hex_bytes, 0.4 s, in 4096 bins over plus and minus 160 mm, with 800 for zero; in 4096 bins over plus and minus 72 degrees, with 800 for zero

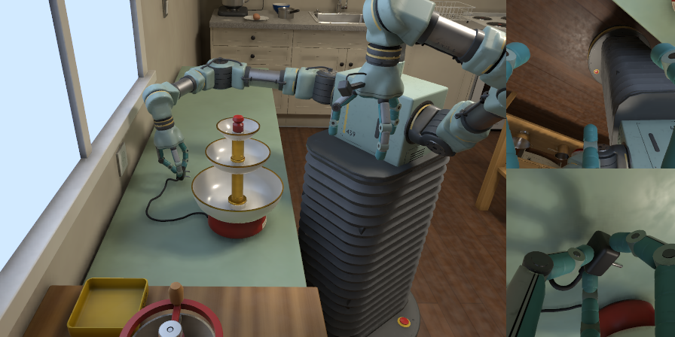R -228 681 1167, 18 98 -5, 98 -19 -7, 26, tips 0 -5 145, 26 14 146, -25 13 146. L 240 351 752, 0 100 0, -91 0 42, 124, tips 0 70 146, 61 -35 147, -61 -35 146. Base. Camera 733, 1 50 87, 100 -3 0

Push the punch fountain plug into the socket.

7FC7B070F79E651B69EBC8008008008008008008008008007FB7FF7FE8008008001FE800800800800800800800800800800800800
